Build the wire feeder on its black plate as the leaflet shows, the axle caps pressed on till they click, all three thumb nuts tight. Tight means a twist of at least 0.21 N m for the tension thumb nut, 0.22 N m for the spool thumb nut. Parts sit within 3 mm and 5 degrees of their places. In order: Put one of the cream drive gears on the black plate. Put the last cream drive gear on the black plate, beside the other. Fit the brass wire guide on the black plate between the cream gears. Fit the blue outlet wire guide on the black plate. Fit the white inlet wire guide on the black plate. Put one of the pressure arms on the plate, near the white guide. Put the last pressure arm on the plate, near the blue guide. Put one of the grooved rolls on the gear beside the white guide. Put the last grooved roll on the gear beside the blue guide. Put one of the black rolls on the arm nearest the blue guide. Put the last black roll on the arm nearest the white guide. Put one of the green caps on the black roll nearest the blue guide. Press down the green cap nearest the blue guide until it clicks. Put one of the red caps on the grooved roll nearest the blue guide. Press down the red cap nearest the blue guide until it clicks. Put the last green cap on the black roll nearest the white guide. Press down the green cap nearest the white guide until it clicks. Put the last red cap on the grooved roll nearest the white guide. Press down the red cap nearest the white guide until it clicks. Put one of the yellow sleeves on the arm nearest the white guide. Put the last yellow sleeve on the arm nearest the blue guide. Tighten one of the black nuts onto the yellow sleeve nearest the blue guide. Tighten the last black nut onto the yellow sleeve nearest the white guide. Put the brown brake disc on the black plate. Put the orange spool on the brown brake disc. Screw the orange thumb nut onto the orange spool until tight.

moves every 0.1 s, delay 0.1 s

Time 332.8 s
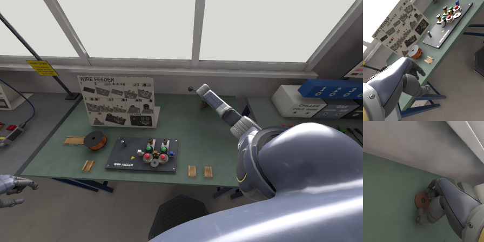C552 R541663407500600500554500584029t516516608i516577609m506544570r490540562l479539556e563607314 L358630262501600501456501410017t515476625i516431626m507457574r490459566l478461559e389605185 E474552

Rm500500497r500501498l500501498
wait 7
R501496499
R501492499
R500490500i500497499
R501488500t500504499i501496499m500501499r499501499l500501499
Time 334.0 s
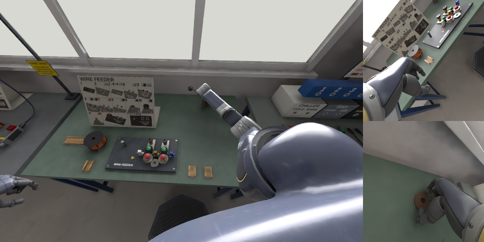C552 R541661407500600500554500584029t516516608i516577609m506544567r490541560l479540554e564607314 L358630262501600501456501410017t515476625i516431626m507457574r490459566l478461559e389605185 E474552

R501481499t500505499m500501498r499501498l500501498
R501472498i501495499m500501498
R504461496500499500500m500500497r500501498l500500498e510487505
R508454493500497500500r500501498e516486502
R520462483499493500500m500500498e524495490
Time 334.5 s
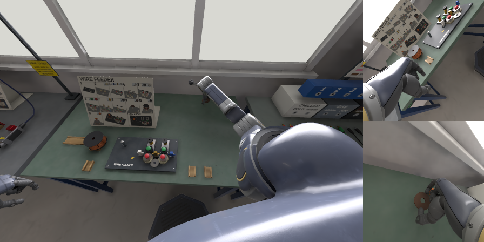C552 R541648407500600501554500584030t516517608i516577609m506545565r490542558l478541552e567604315 L358630262501600501456501410017t515476625i516431626m507457574r490459566l478461559e389605185 E474552

R529475473499490500500l500501499e532505476
R527488464500486500500e532513466
R516496458500484500500e526517461
R492500459499485500500e513516469
R470501463499486500500e501514482
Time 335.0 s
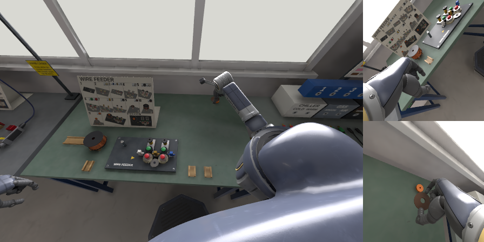C552 R552636393500600501538499593030t516516608i516577609m506545563r490543557l478542551e582607301 L358629262501600501456501410017t515476625i516431626m507457574r490459566l478461559e389605185 E474552

R458501469499489500500e495511493
R453501473499491500500e491508501
R452501475499491500500e488506505
R453500477499492501500e486504509
R453500477500493501500e485503511
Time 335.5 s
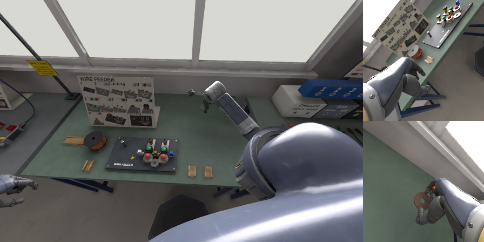C552 R530636374501600500514500599030t516516608i516577609m506545563r490543556l478542551e579613296 L358630262501600501456501410017t515476625i516431626m507457574r490459566l478461559e389605185 E474552

R452500477500492500500e483502513
R452500477500492500500e481501515
R453500478499493500500e479500516
R453500478499493501500e476500517
R453500477500492501500e475499517
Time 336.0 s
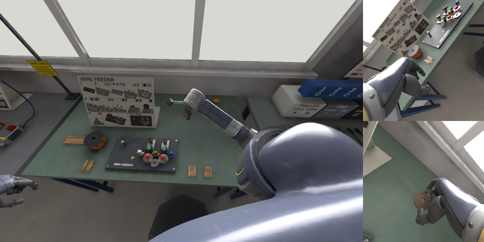C552 R503636362500600500500500600030t516516608i516577609m506545563r490543556l478542551e570614304 L358630262501600501456501410017t515476625i516431626m507457574r490459566l478461559e389605185 E474552

R453500477500492500500e472498517
R454499478500492500500e469496516
R454499478500492500500e468495515
R453500477500493501500e466495514
R453500477500493501500e464494512
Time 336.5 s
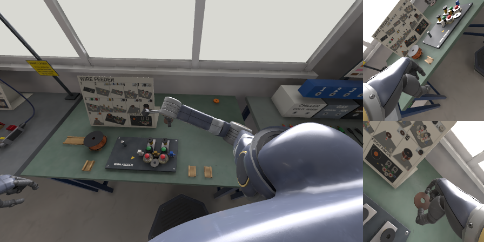C552 R479636351500600500486500599030t516516608i516577609m506545563r490543556l478542551e554613313 L358630262501600501456501410017t515476625i516431626m507457574r490459566l478461559e389605185 E474552

R454500478500492500500e463493510
R454500478500492500500e462492507
R454499477500493501500e461491505
R454499477500493501500e461491503
R454500478500492501500e460490500
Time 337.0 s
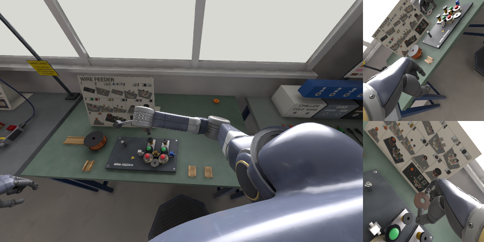C552 R452637339501600500472501596030t516516608i516577609m506545563r490543556l478542551e532608318 L358630262501600501456501410017t515476625i516431626m507457574r490459566l478461559e389605185 E474552

R454500478500492501500e460489497
R455501478500493501500e461489494
R460505481500494501500e467491492
R468510484500495501500
R482514490500496501500
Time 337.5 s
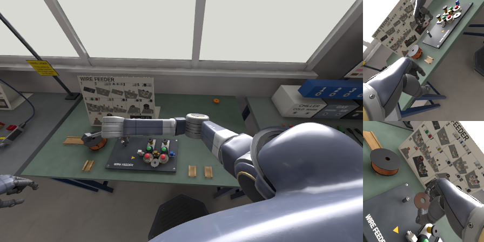C552 R424638326501600499458501591030t516516608i516577609m506545563r490543556l478542551e511603317 L358630262501600501456501410017t515476625i516431626m507457574r490459566l478461559e390605185 E474552

R494514496
R500508499
hold
hold
hold
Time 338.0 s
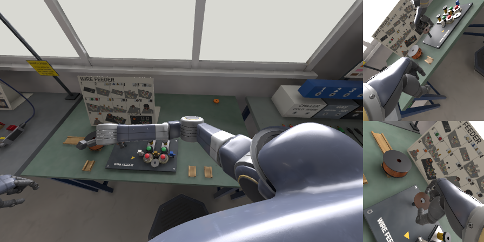C552 R418643324500600499455501589030t516516608i516577609m506545563r490543556l478542551e508604314 L358630262501600501456501410017t515476625i516431626m507457574r490459566l478461559e390605185 E474552

hold
R502500500
R503500501
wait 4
R501500500
R501501500
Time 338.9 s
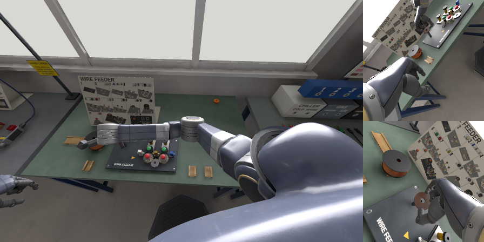C552 R419644324500600499455501589030t516516608i516577609m506545563r490543556l478542551e508604314 L358630262501600501456501410017t515476625i516431626m507457574r490459566l478461559e390605185 E474552

R501503499
R501505499
R502505500
R502505500
R501505500
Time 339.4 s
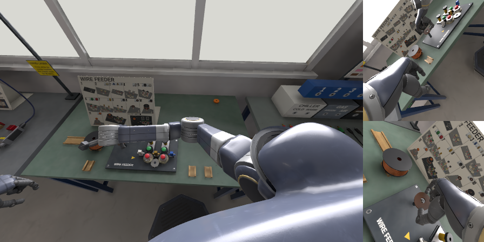C552 R418646324500600499455501589030t516516608i516577609m506545563r490543556l478542551e508605314 L358630262501600501456501410017t515476625i516431626m507457574r490459566l478461559e390605185 E474552

R501504499
R501504499
R502505500
R502505500500500502500
R502505500498500505500
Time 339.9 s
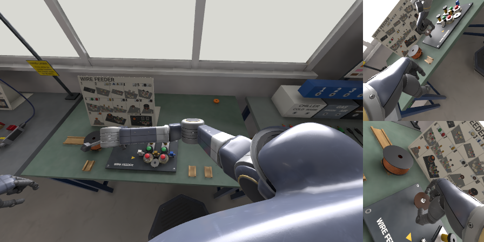C552 R418649324500600499455501589030t516516608i516577609m506545563r490543556l478542551e509606313 L358630262501600501456502410017t515476625i516431626m507457574r490459566l478461559e390605185 E474552

R503505500495500509500
R503504500494500512500e520511500
R503504501494500512500e521512499
R503505500494500511500e519513496
R502506500495500509500e516511495
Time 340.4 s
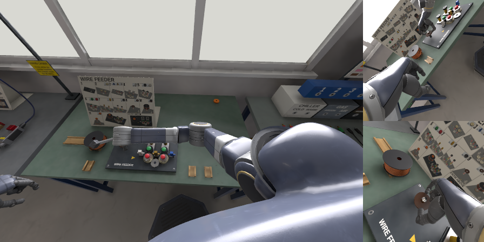C552 R418652324483598491455500589030t516516608i516577609m506545563r490543556l478542551e518612312 L358630262501600501456501410017t515476625i516431626m507457574r490459566l478461559e390605185 E474552

R502505500497500506500e510508496
R502505500499500503500e505504498
R501505500
R501505500
R502505499
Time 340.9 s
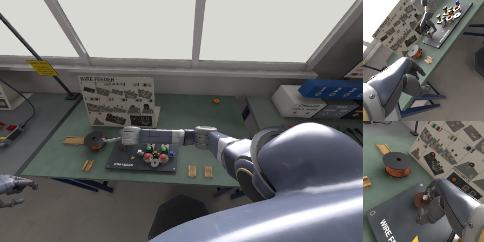C552 R418655324474596486455500589030t516516608i516577609m506545563r490543556l478542551e523615310 L358630262501600501456502410017t515476625i516431626m507457574r490459566l478461559e389605185 E474552

R502504500
R501504500
R501505500
R501505500
R502505499
